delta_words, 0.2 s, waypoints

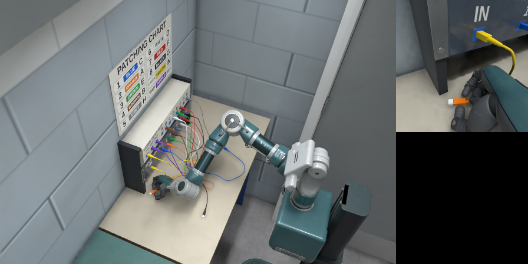R -145 1346 916, -55 83 -8, -29 -10 95, 8, tips 18 30 106, 18 64 108, 6 43 74, -10 40 66, -21 39 60. Base. Camera 1345, 3 72 69, 100 -4 0

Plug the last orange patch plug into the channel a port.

R down 2 ccw 3 close 1t499501500i500499500m500501500l499500499 B500500500
